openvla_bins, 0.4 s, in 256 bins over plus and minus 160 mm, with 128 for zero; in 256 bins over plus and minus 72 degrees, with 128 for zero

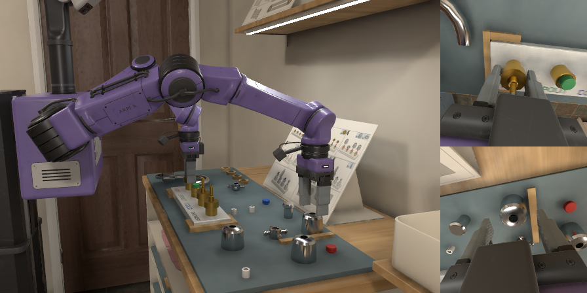R 229 144 964, 1 99 17, 29 16 -94, 72. L -98 102 1280, 1 98 18, 22 17 -96, 40. Base. Camera 395, -1 -98 -17

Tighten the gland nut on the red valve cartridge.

128 128 128 128 128 128 196 128 128 129 129 215 143 82 128 128 128
